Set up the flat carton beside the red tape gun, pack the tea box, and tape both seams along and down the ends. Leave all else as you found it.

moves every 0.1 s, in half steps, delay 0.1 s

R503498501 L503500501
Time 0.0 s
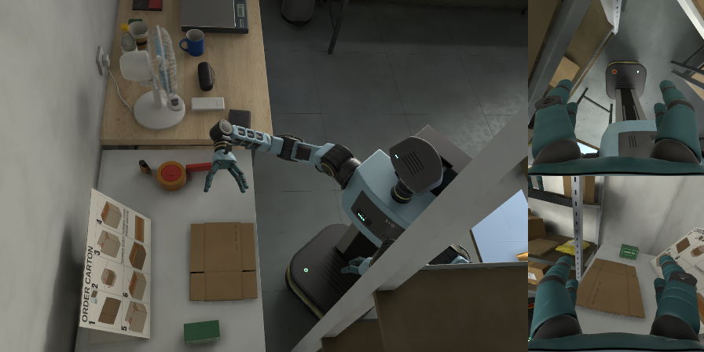C558 R501824433513511401404479485112t519434631i519566631m481566631r481434631e562850495 L607805348500600500431500573112t519566631i519434631m481434631r481566631e675764314

B501496495
B503486484
B505473468
B506460453
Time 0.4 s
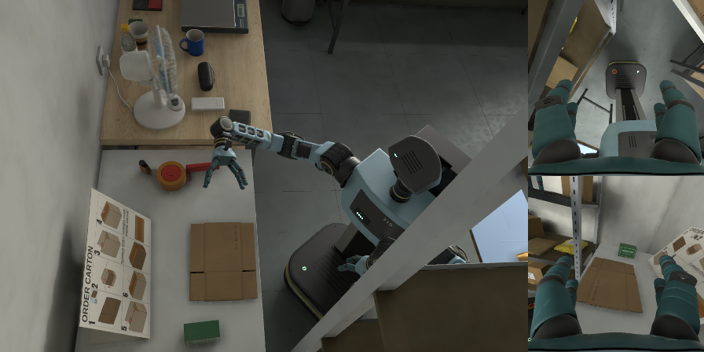C558 R499823439510511401403478487112t519434631i519566631m481566631r481434631e562850498 L603805350500600501434499575112t519566631i519434631m481434631r481566631e671764315

B507451441
B508444433
B509442430
L504498500 B509443432
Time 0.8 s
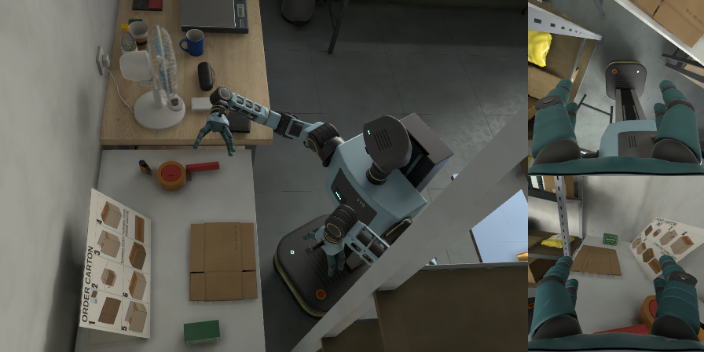C558 R487824479493511401402479505112t519434631i519566631m481566631r481434631e560850524 L574805374500600500448500585112t519566631i519434631m481434631r481566631e638764325

R504498498 B508448439
B507457449
B505468462
B503482477
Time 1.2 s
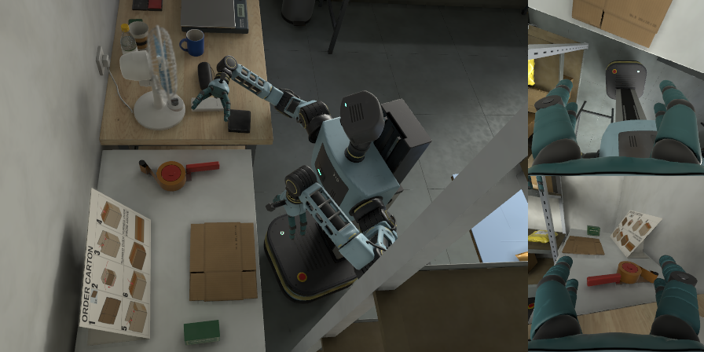C558 R482824520476510403404479521112t519434631i519566631m481566631r481434631e562850552 L550805401501600500463501593112t519566631i519434631m481434631r481566631e604764343

hold
hold
hold
hold
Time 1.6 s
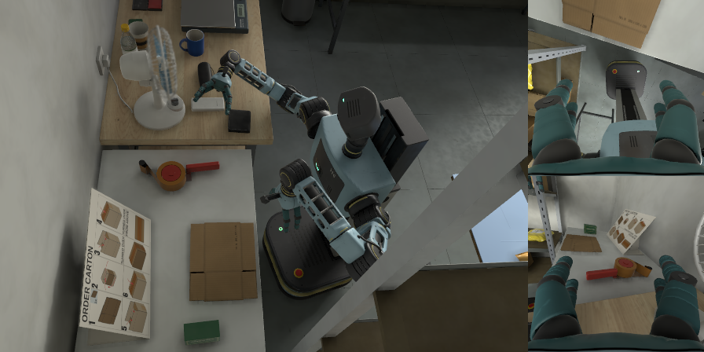C558 R483823524474511404405479523112t519434631i519566631m481566631r481434631e564850558 L548805404500600500465500594112t519566631i519434631m481434631r481566631e597764347

hold
hold
hold
hold
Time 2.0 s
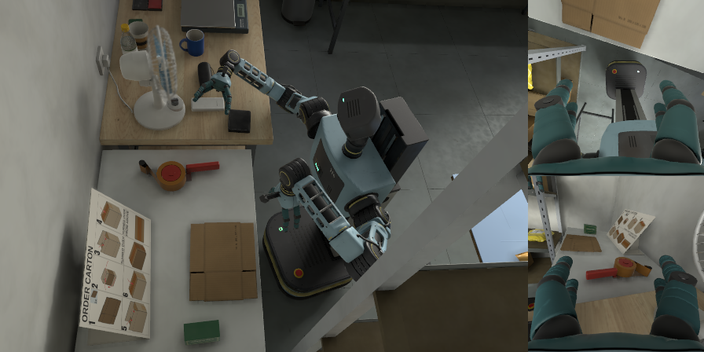C558 R483824525474511404405479523112t519434631i519566631m481566631r481434631e564850558 L548805405500600500465500594112t519566631i519434631m481434631r481566631e597764348

hold
hold
hold
R502494499 L504494498
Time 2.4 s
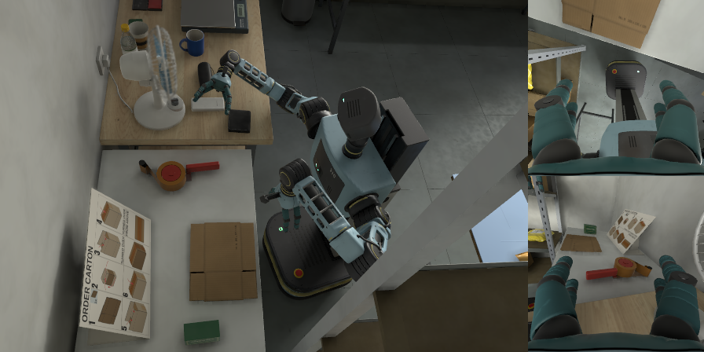C558 R483824525474511404405479523112t519434631i519566631m481566631r481434631e564850558 L548805405500600500465500594112t519566631i519434631m481434631r481566631e597764348

R504484498e500486500 L504486498e500486500
R504472498e500474500 L504474498e500474500
R504458498e500458500 L502460499e498458501
R502448499e498450501 L502448499e498450501
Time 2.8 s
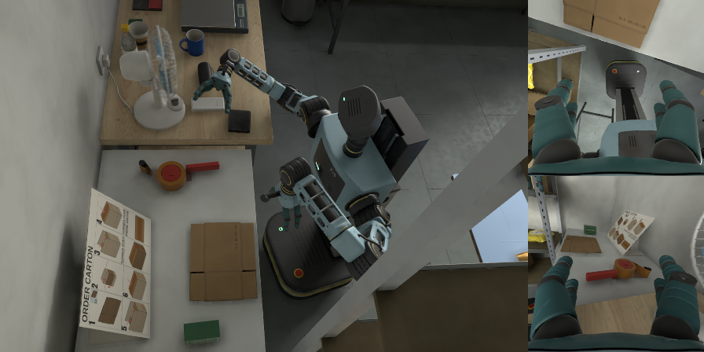C558 R483821525474511404405479523112t519434631i519566631m481566631r481434631e564848558 L548802405500600500465500594112t519566631i519434631m481434631r481566631e597762348

R502436499e496442502 L502436499e499444503
R502432499e496440502 L504432498e499442503
R504434498e496442502 L504436498e498442501
R504438498e498444501 L504442498e498444501
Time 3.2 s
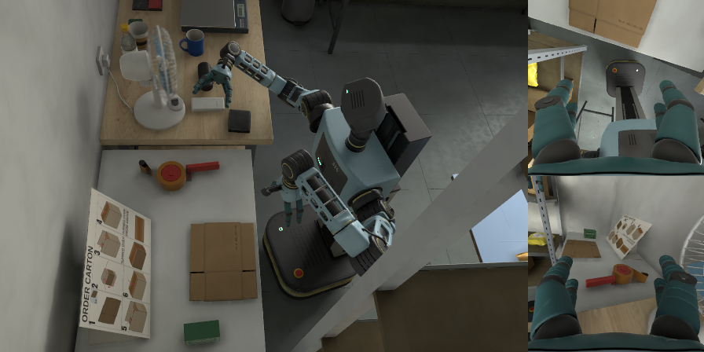C558 R483811525474511404405479523112t519434631i519566631m481566631r481434631e563840559 L548792405500600500465500594112t519566631i519434631m481434631r481566631e597754348

R504442498e498444501 L504444498e498446501
R502444499e500446500 L502446499e498446501
R502444499e500446500 L503444501e498446501
R502446499e500446500 L503446501e498446501
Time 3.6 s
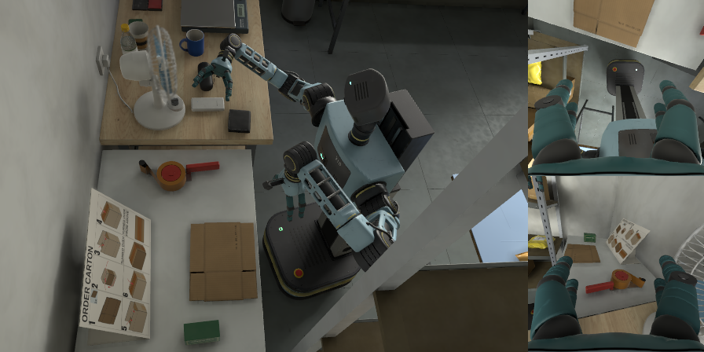C558 R483802525474511404405479523112t519434631i519566631m481566631r481434631e563831559 L548783405500600500465500594112t519566631i519434631m481434631r481566631e597745348

R504446498e500446500 L504448498e500446500
R504444498e500446500 L504446498e500446500
R504446498e499446498 L504448498e500446500
R502444499e499446498 L504446498e498446501
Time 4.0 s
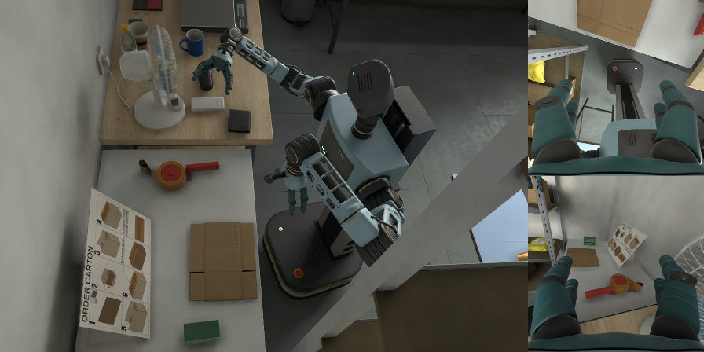C558 R483793525474511404405479523112t519434631i519566631m481566631r481434631e563822559 L548774405500600500465500594112t519566631i519434631m481434631r481566631e597736348

R503444501e499444498 L504444498e498446501
R503442501e500444500 L504444498e498444501
R504444498e500444500 L502444499e500444500
R504442498e500444500 L504444498e498444501
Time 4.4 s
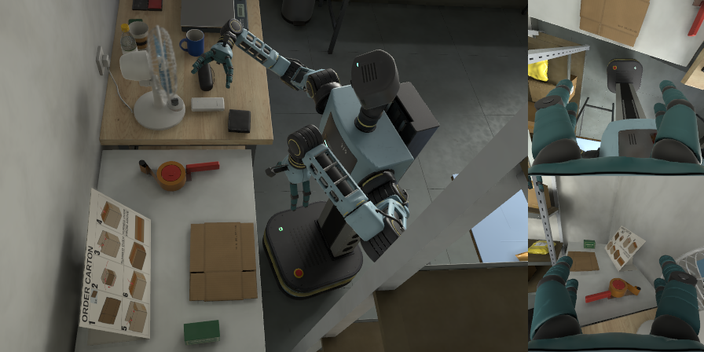C558 R483784525474511404405479523112t519434631i519566631m481566631r481434631e563813559 L548766405500600500465500594112t519566631i519434631m481434631r481566631e597727348

R504442498e500444500 L504444498e498444501
R504442498e500444500 L504444498e498444501
R504444498e500444500 L504446498e498444501
R504448498e500446500 L502448499e497446499
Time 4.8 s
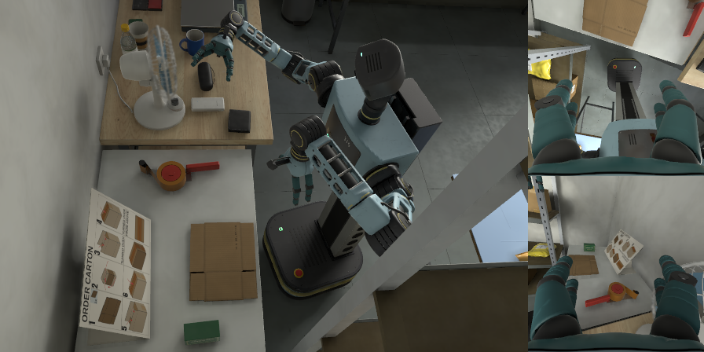C558 R483775525474511404405479523112t519434631i519566631m481566631r481434631e563804559 L548757405500600500465500594112t519566631i519434631m481434631r481566631e597718348

R502454499e501448497 L503456501e499448498
R502466499e501460497 L504468500e499458498
Re502474499 L504480498
R504490498
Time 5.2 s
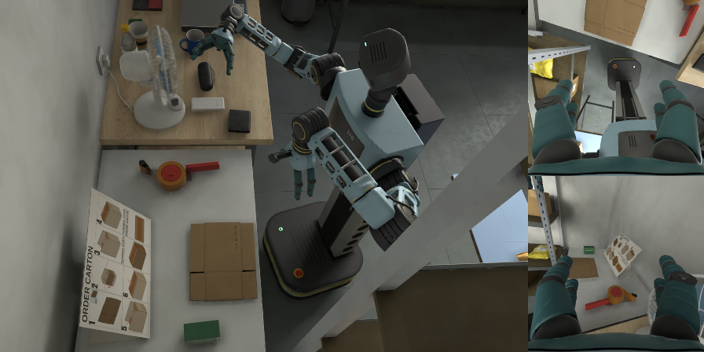C558 R483769525474511404405479523112t519434631i519566631m481566631r481434631e564796558 L548750405500600500465500594112t519566631i519434631m481434631r481566631e597710348

hold
hold
hold
B500500502
B500500509
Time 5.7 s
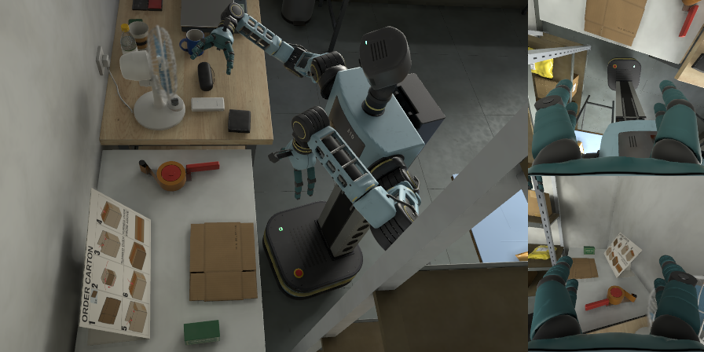C558 R483768525474511404405479523112t519434631i519566631m481566631r481434631e564794558 L548749405500600500465500594112t519566631i519434631m481434631r481566631e597708348

B500500515
B500500514
L504500498
hold
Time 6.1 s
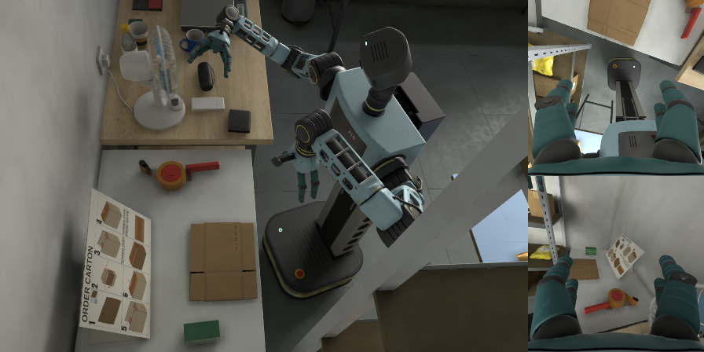C558 R480768520477511403404479520112t519434631i519566631m481566631r481434631e561794557 L550749402500600500462500592112t519566631i519434631m481434631r481566631e600708347

hold
R503498501
hold
hold
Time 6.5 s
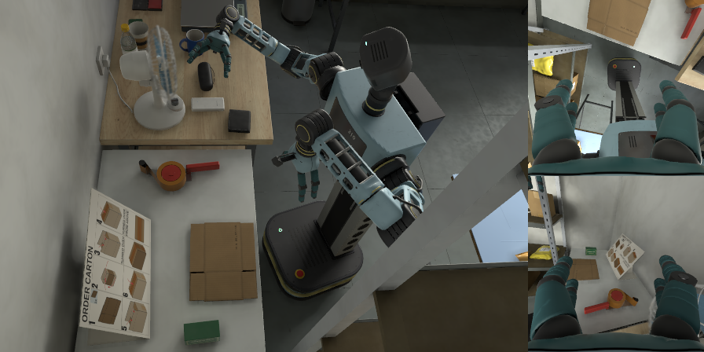C558 R480768520477511403404479520112t519434631i519566631m481566631r481434631e561794556 L550749403500600500462500593112t519566631i519434631m481434631r481566631e601708347

L504500498
L504502503504500500500
L505504513512502498500
L503508528525506496500
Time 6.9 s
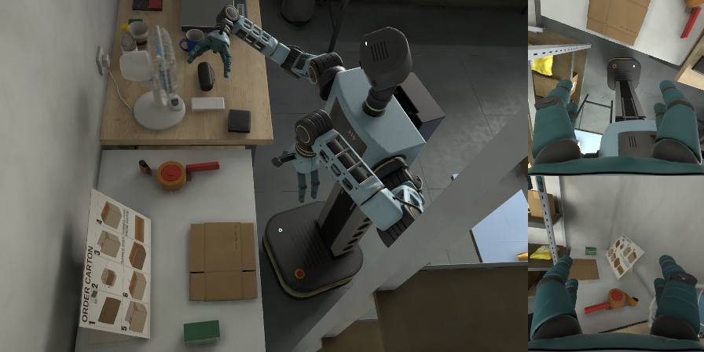C558 R480768520477511403404479520112t519434631i519566631m481566631r481434631e560794556 L550749403500600501462499593112t519566631i519434631m481434631r481566631e601709347

L504510546542508493500e497524481
L504510562560508493500e498536476
L501500579578506490500e501546468
L495484589595500490500e502560462
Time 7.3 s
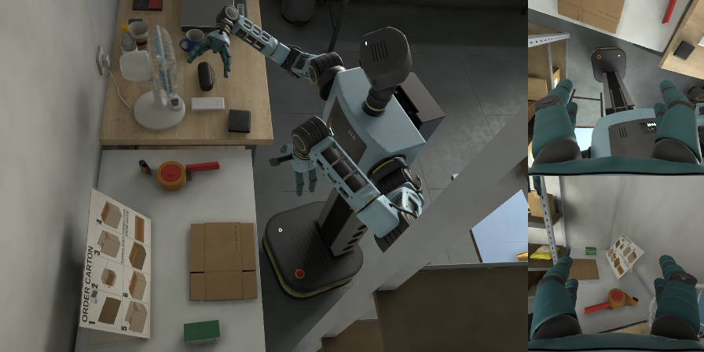C558 R480768520477511403404479520112t519434631i519566631m481566631r481434631e560794556 L550751411505597524465479591112t519566631i519434631m481434631r481566631e600712345

L485460590609492491500e507570458
L466436580622480494500e512580455
L439412555630462494500e520592453
L404398515636442491500e530596454
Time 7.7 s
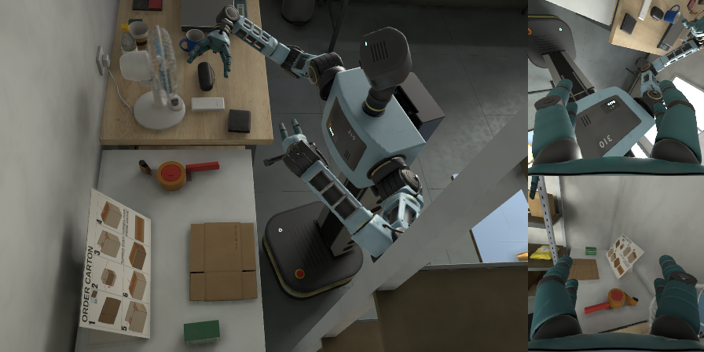C558 R480768520477511403404479520112t519434631i519566631m481566631r481434631e560794556 L547744427506567574460434563112t519566631i519434631m481434631r481566631e600722339

L367400460634418487500e543602457
L333426392626396478500e553602463
L312482319613374465500e569600468
L310562252597358443500e580594475
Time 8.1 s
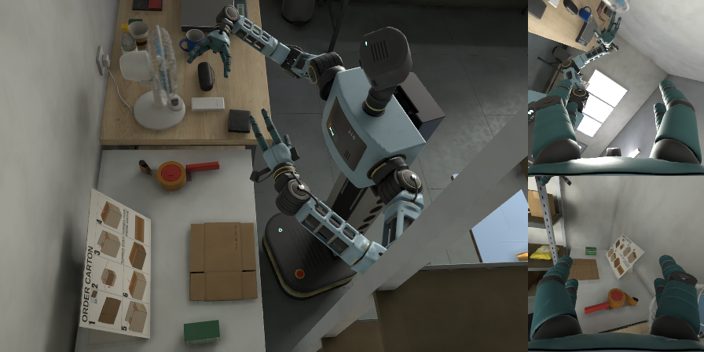C558 R480768520477511403404479520112t519434631i519566631m481566631r481434631e561794556 L524728422469503595444419484112t519566631i519434631m481434631r481566631e606737332

L339658200581350418500e593586482
L396744184568356393500e594574493
L456796215561374372500e570560499
L483770300556400372500e515556503
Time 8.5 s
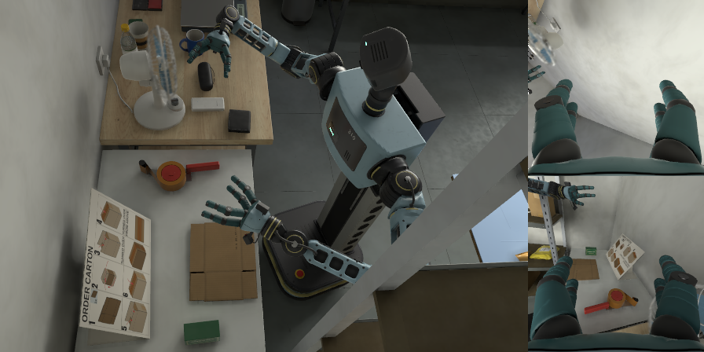C558 R480768520477511403404479520112t519434631i519566631m481566631r481434631e561794556 L497751375409498542461467414112t519566631i519434631m481434631r481566631e619751329

L474690401557422390500e448564510
L452604478556432413500e395574520
L445546516560432429500e367580535
L459524529563428436500e366586551
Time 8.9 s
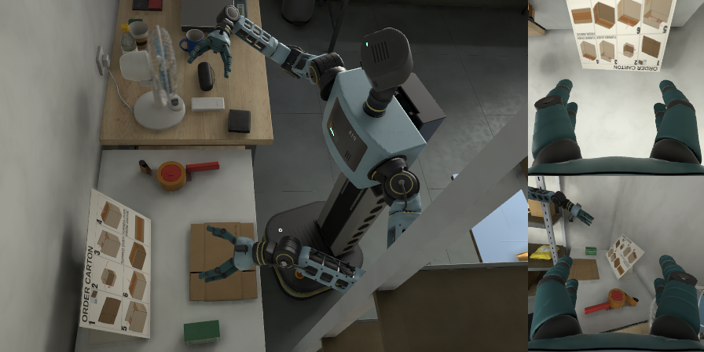C558 R481768520477511403404479520112t519434631i519566631m481566631r481434631e560794556 L492782356411545508497511401112t519566631i519434631m481434631r481566631e616760330

L485522531569424438500e375592567
L513532532572422436500e388590578
L537548530575420432500e402588589
L549572519573418429500e416586597
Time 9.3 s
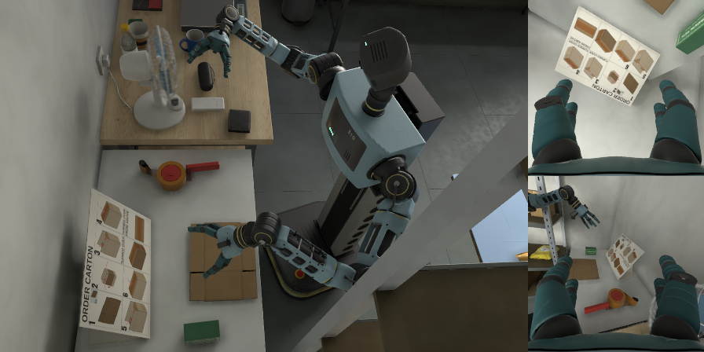C558 R480768520477511403404479520112t519434631i519566631m481566631r481434631e561794556 L489787361431573498544540419112t519566631i519434631m481434631r481566631e596774338

L547610495565412427500e431584605
L538652466552412431500e449578600
L536678449532418437500e467566590
L540684447516430446500e482554576
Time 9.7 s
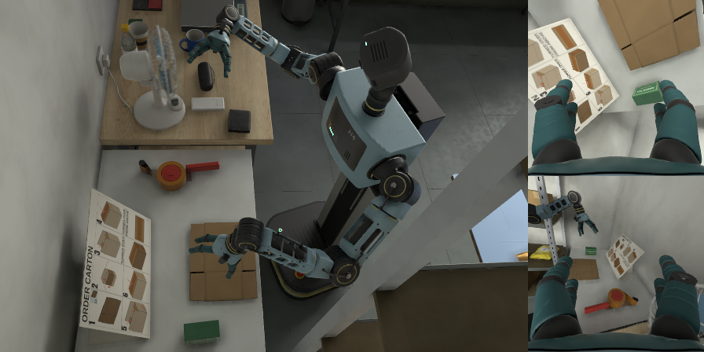C558 R480768520477511403404479520112t519434631i519566631m481566631r481434631e561794556 L496805359463593504587536466112t519566631i519434631m481434631r481566631e585788354

L547672457506444452500e488542563
L551650473501456459500e494534553
L551624484499466464500e496526543
L546596493498476471500e497520533
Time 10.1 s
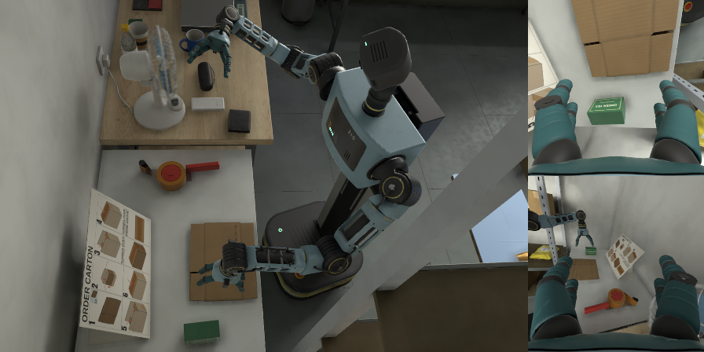C558 R480768520477511403404479520112t519434631i519566631m481566631r481434631e561794556 L503833353489599502599511496112t519566631i519434631m481434631r481566631e583796364

L535566497498484479500e498512522
L522538499e498508513
hold
hold
